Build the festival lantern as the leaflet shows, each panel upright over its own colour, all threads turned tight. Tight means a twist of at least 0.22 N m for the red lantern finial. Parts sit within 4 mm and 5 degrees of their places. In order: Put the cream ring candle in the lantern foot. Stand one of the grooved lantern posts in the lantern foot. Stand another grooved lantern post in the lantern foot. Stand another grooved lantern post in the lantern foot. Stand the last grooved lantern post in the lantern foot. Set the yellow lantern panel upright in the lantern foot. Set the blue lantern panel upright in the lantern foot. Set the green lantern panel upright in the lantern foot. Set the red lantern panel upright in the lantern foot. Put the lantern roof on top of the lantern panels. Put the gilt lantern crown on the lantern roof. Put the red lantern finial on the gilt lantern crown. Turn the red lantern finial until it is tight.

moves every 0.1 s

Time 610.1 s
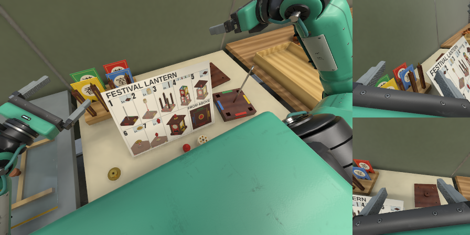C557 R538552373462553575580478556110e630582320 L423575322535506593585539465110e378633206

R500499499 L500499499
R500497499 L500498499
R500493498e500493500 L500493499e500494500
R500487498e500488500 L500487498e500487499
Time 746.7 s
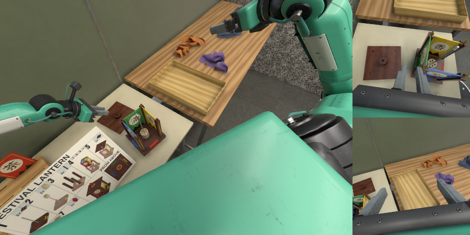C557 R539552373461553575580478556110e630583319 L418635345541577548576500435020e348552246

L451498480e486508460
L451500479e489510462
L452503478500501500500e491510463
L452503478
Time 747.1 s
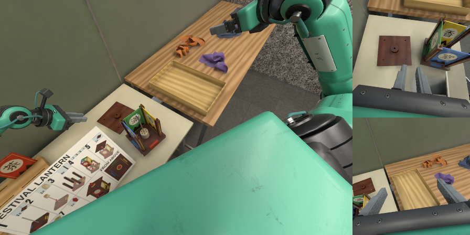C557 R539552373461553575580478556110e630583320 L393635336541577548576500435020e342555228

L452504477
L452506477
L453507476
L454507476
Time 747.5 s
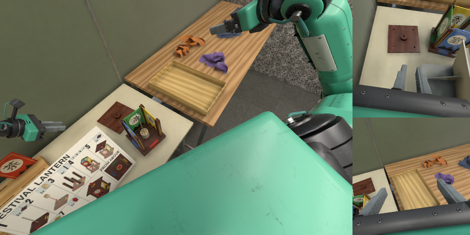C557 R539552373461553575580478556110e630583320 L372638326541578548576500435020e341560213

L453507477
L453507477500501500500e500502486
L454507477e500501489
L453506477e501504488
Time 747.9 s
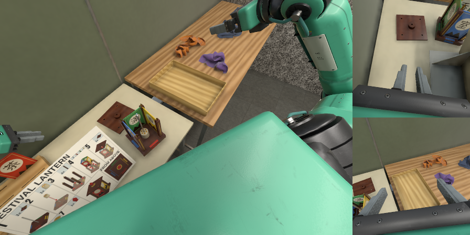C557 R539551373462553575580478556110e630582320 L351641317541578548575500434020e341561205

L453507476
L453506476
L454507476
L454506476500499500500
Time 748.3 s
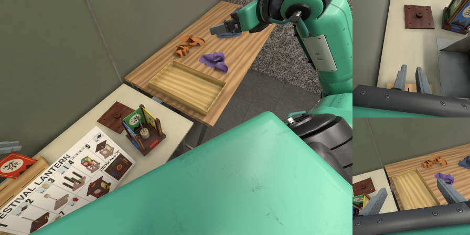C557 R539552373462553575580478556110e630583320 L330645306541578548575500434020e341564201

L454506475500497500500
L455505474500496500500
L460504475500495500500
L467502478500495500500
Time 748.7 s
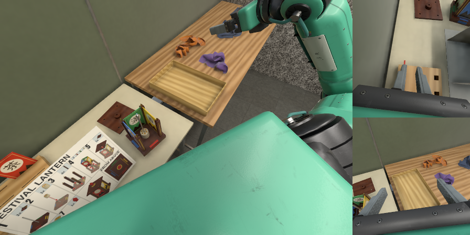C557 R539552373462553575580478556110e630583320 L310648295539578550579500439020e342567200

L479501485500496501500e500500501
L492500494e500497502
L499499498
hold
